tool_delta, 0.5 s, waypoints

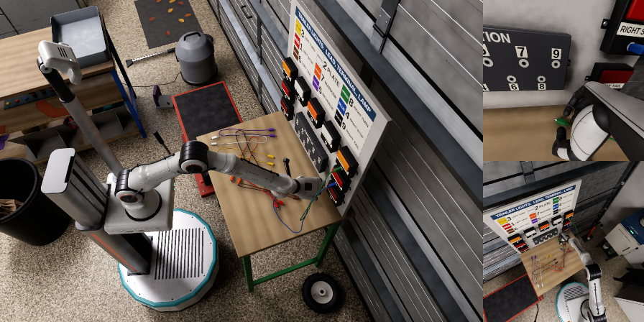R 242 1535 822, 4 88 46, 100 1 -9, 15, tips 24 41 154, 24 92 157, 9 61 105, -14 57 94, -30 56 84. Base. Camera 1564, -5 85 53, 100 5 0

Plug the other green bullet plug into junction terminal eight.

R493517522499501500499t500500500i500500500m500500500r500500500l500500500 B500500500
